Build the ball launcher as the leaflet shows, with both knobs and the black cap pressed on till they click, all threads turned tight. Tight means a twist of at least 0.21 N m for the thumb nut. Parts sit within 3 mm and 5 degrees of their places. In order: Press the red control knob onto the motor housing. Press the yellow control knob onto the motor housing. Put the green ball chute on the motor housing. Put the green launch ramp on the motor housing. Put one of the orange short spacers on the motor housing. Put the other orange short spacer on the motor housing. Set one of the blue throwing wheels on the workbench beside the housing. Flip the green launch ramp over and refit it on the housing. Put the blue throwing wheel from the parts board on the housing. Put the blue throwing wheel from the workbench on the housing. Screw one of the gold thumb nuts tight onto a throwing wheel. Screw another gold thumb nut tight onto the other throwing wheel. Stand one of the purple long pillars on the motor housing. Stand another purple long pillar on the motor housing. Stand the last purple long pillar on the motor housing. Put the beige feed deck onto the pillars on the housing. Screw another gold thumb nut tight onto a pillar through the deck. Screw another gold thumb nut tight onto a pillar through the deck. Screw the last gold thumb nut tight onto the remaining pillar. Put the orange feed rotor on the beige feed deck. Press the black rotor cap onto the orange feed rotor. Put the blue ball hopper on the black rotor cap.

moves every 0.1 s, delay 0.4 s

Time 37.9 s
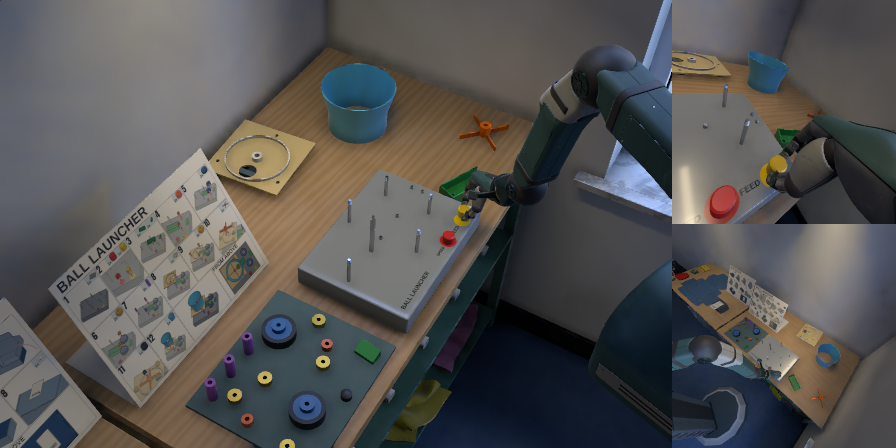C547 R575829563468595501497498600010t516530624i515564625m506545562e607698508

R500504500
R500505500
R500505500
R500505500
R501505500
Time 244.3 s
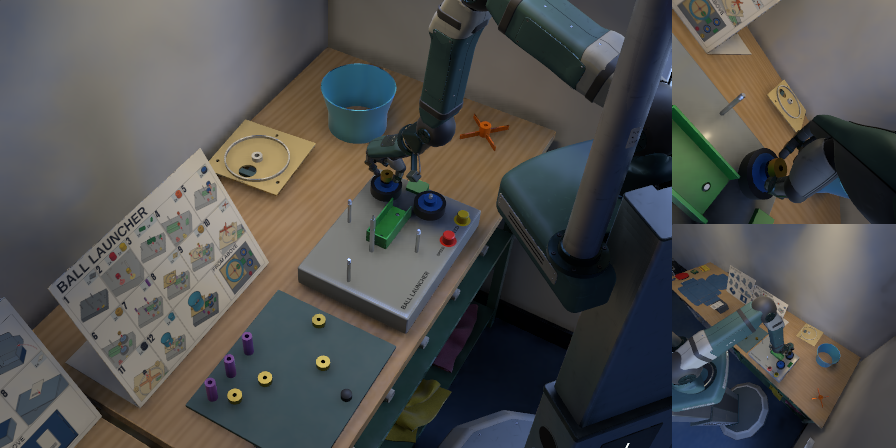C547 R532821582510598519413500549019t515523624i516570625m506544571e565682551

R500497500t500492500i500508500
R498490497
R492485490500498500500
R483485480500494500500
R475489469500491500500
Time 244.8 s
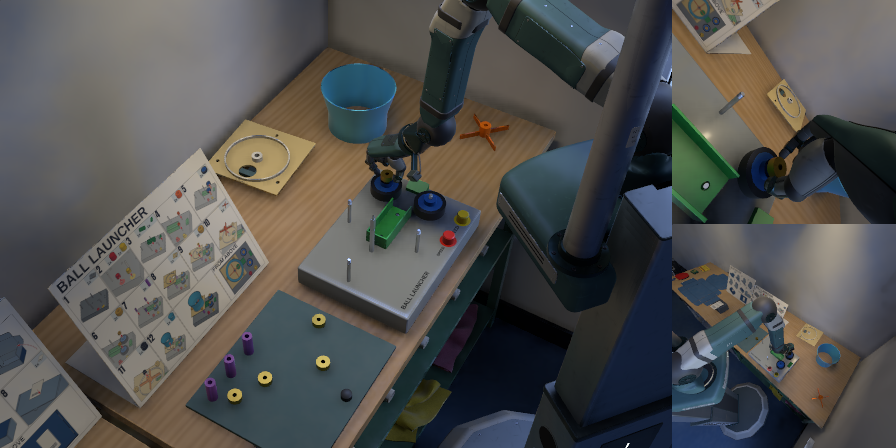C547 R532821582511598518413500549019t515523625i516570625m506543573e565682551

R469494462499490500500
R466497457499489500500
R465499455499488500500
R465500454499488501500
R465501453499489501500
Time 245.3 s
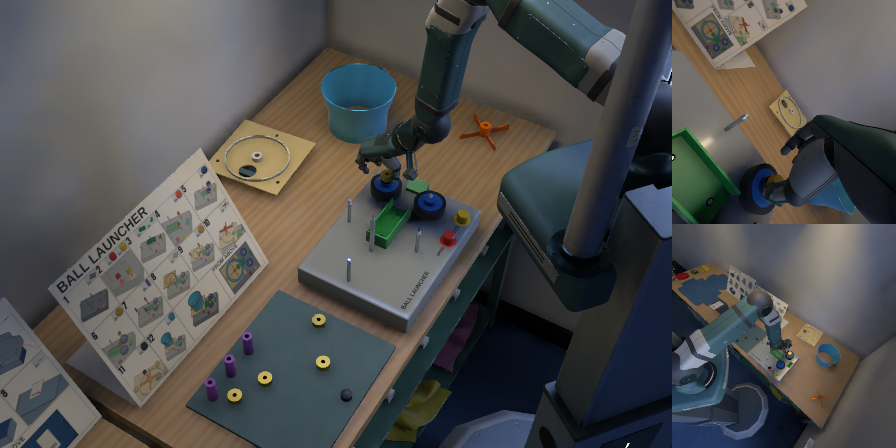C547 R526816575509598519409500543030t515516624i515578625m506543574e562677545

R466502452499489501500
R467503452499489500500
R468504452498490500500
R469505451498490500500
R469505450499490501500
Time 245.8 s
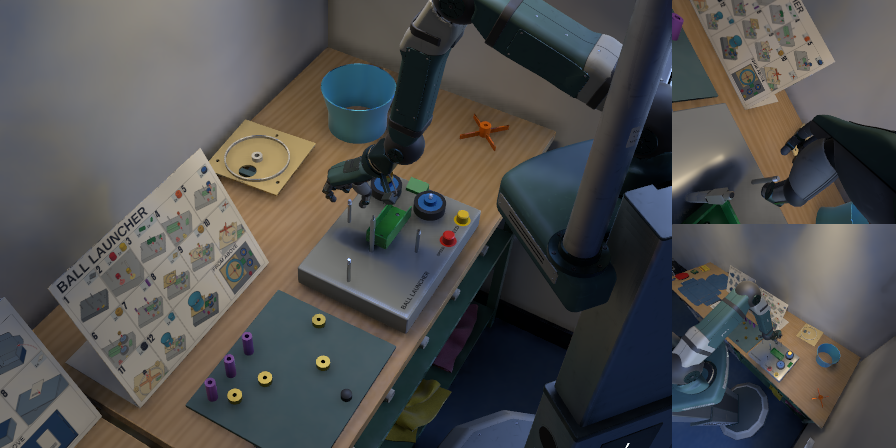C547 R509815554505598519403500524030t515515624i515578625m506543574e552677531

R470505450499490501500
R471506450499490500500
R472506450499490500500
R473507449499491500500
R474507448499491501500
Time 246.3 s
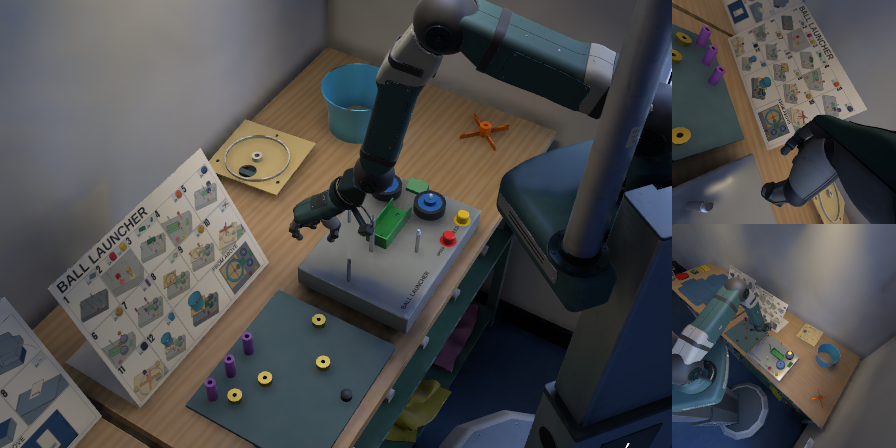C547 R493817530501598518400500505030t515515624i515578625m506543574e545680516

R475508448499491501500
R476508448499491500500
R477509448499491500500
R478510448499491500500
R479512448499492501500
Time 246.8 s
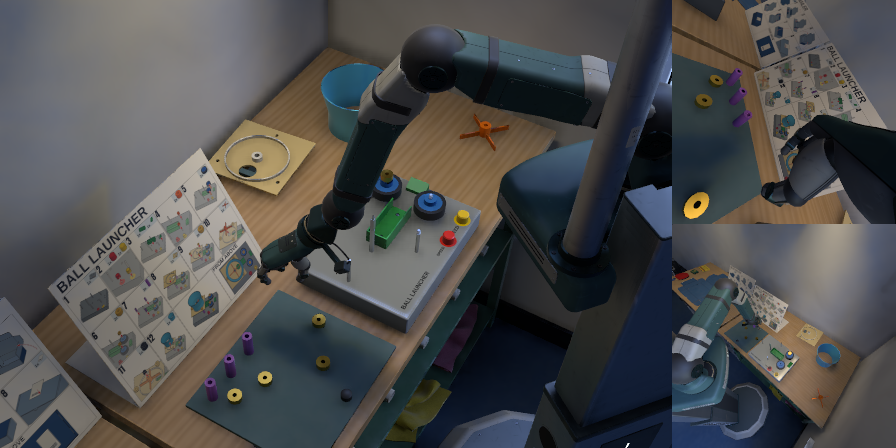C547 R478821505499599516401500488030t515515624i515578625m506543574e540686501

R480513447499492501500
R482514450500492501500
R484515455500493500500
R488516464500494500500
R492517475500496501500
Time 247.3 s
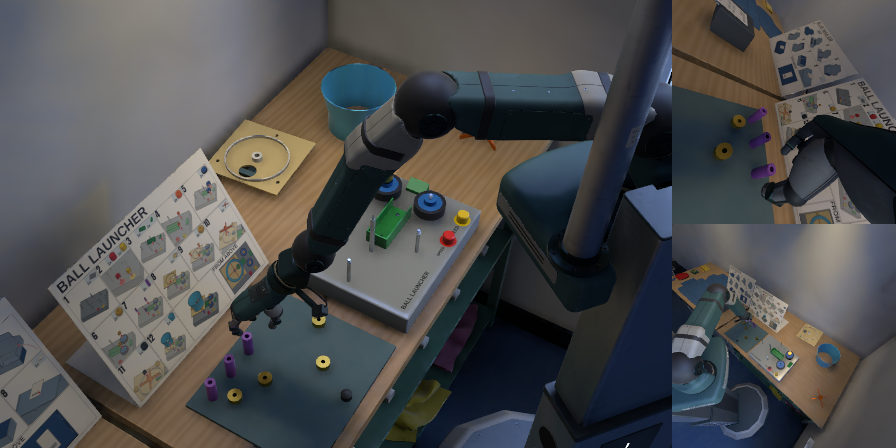C547 R466826479496599515404501473030t515515624i515578625m506543574e538696487

R496516485
R498512493
R500507498
R501504500500500500500
R500502500
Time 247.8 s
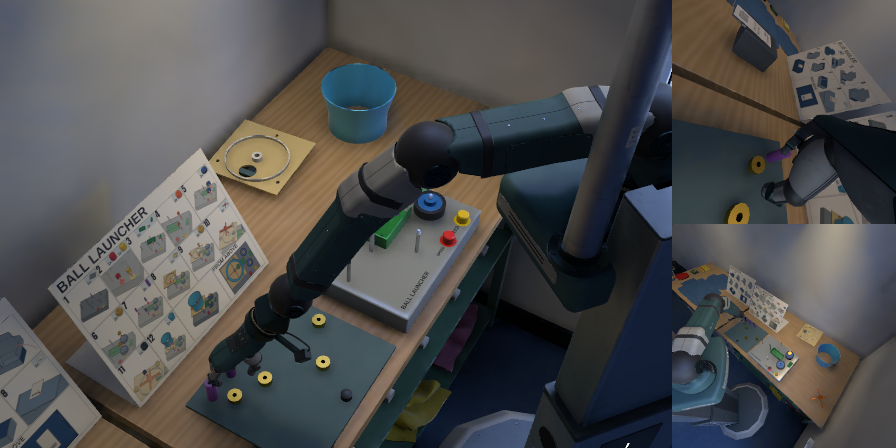C547 R459834459495599514408501462030t515515624i515578625m506543574e539711477

hold
hold
hold
R501506499t500506500i500495500
R500512499
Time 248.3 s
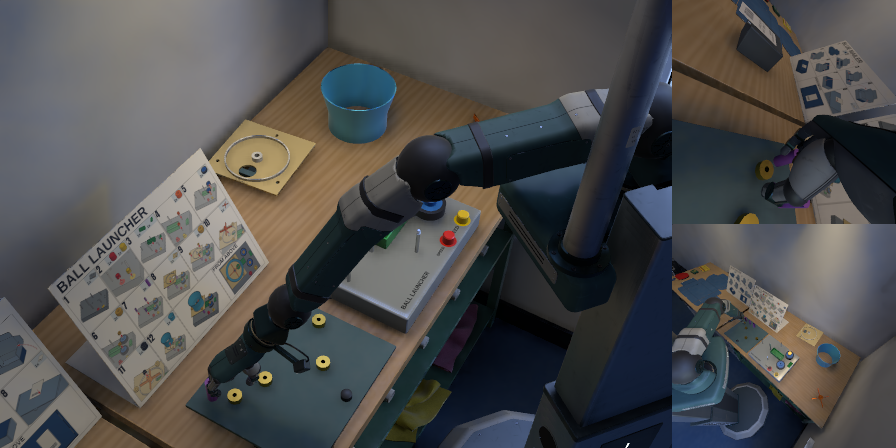C547 R458838458494599514408500461030t515515624i515578625m506543574e540716476

R500515499500499500500
R500512499t500504500i500496500
R501509500t500504500i500496500
R501506500t500504500i500496500
Rt500504500i500496500
Rt500504500i500496500
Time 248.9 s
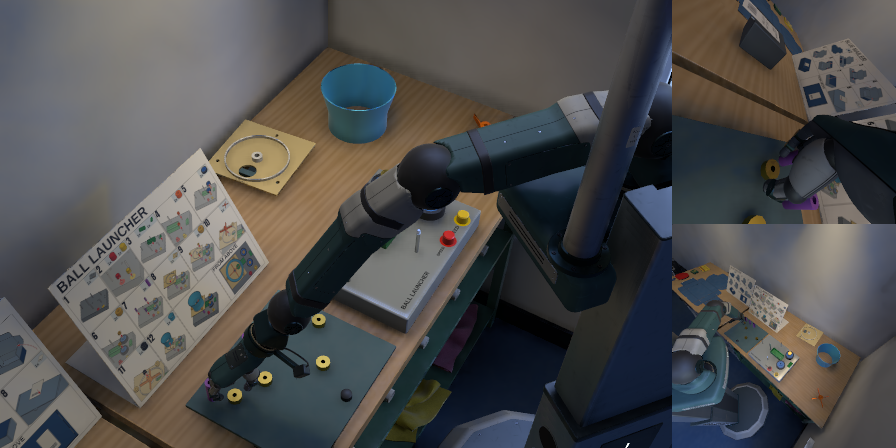C547 R458842457495599514408500461023t515521624i516574625m506543574e540721476

Rt500504500i500496500
Rt500504500i500496500
Rt500500499i499500500
R500499500t500505499i500496499
R500494501t501510497i501491497m500500497
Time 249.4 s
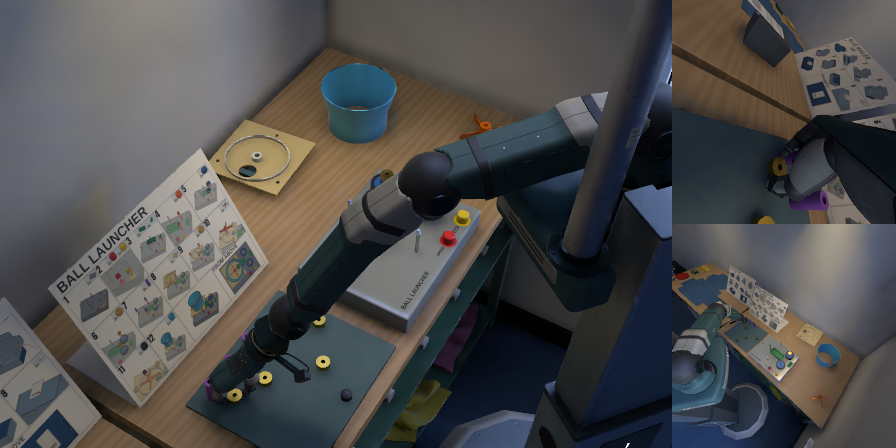C547 R458845457494599514408500461015t515526624i516568625m506543574e541724476

R501487501t501513497i502487497
R503478505500501501500i502488497m500500497
R508471510500501500500m500500497
R516465519500503500500t501512497m500500497
R524463527500504499500m500500497
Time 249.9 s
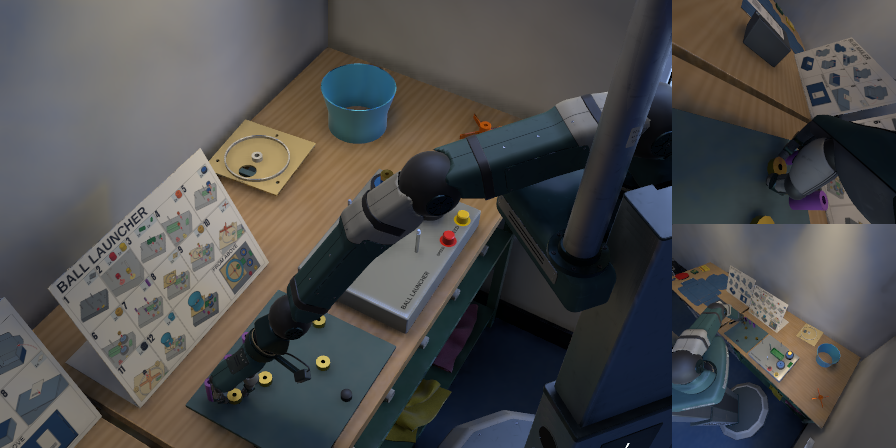C547 R458844457494599514408500461011t515528624i515566625m506543573e541723476

R530465535500505499500m500500497
R533469538500506499500
R535473541500507499500m500500497
R536476542500507499500
R537479544501508499500
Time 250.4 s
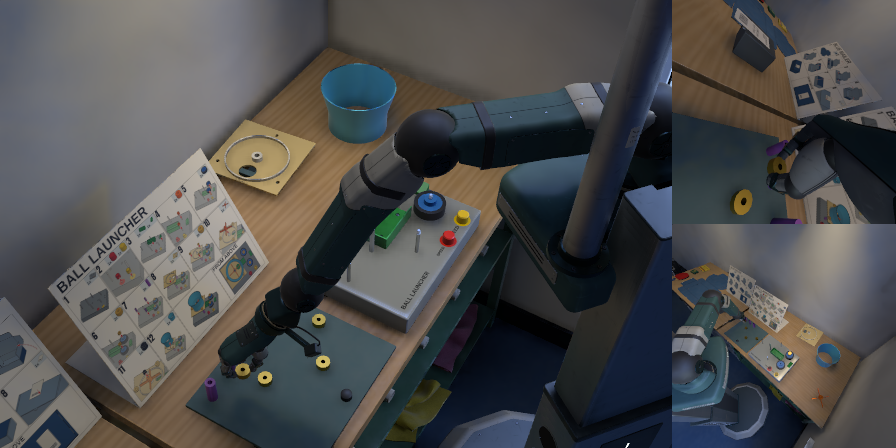C547 R464829464494599514407499464011t515529624i516565625m506544568e539702479

R537481545501508499500m500501498
R537483545500509499500
R537484545500510500500
R538486546500510500500
R538487547501510499500
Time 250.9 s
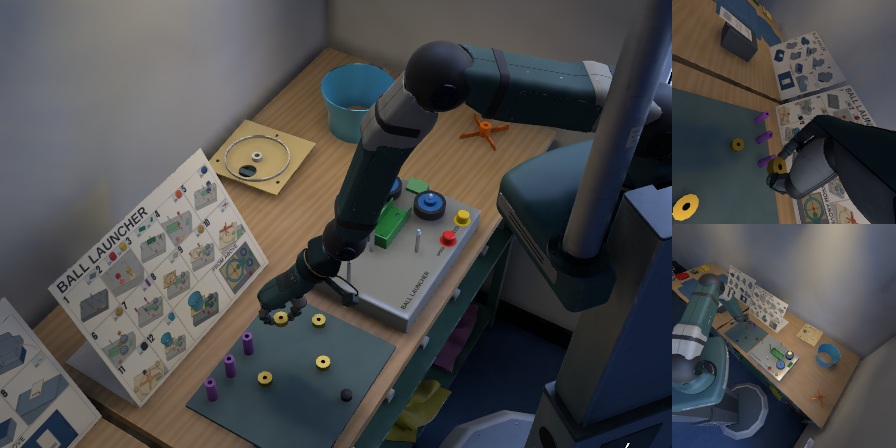C547 R482816484496599514403499475011t515529624i516565625m507544565e541680489

R538489546501511499500
R538490547500512499500
R539491547500513500500
R538492548500513500500
R539494548500514499500
